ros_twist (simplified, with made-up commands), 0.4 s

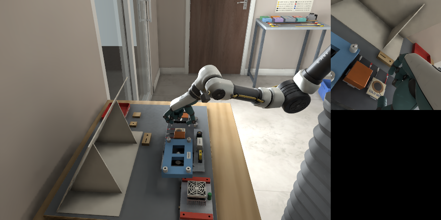R 513 -355 927, 0 0 -100, 96 -29 0, 30, tips 16 15 107, 16 78 108, 6 44 74, -10 40 66, -21 39 59. Base. Camera 703 396 1466, -15 -84 -52, -98 19 -2

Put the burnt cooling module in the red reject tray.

twist: {linear: {x: 0.001, y: 0.006, z: -0.039}, angular: {x: 0.02, y: -0.01, z: 0.02}}
gripper: {position: 0.030}
thumb: {thumb_x: 0.000, thumb_y: 0.000, thumb_z: 0.000}
index: {index_x: 0.000, index_y: 0.000, index_z: 0.000}
middle: {middle_x: 0.000, middle_y: 0.000, middle_z: 0.000}
ring: {ring_x: 0.000, ring_y: 0.000, ring_z: 0.000}
little: {little_x: 0.000, little_y: 0.000, little_z: 0.000}
cmd_vel: {linear: {x: 0.000, y: 0.000}, angular: {z: 0.000}}
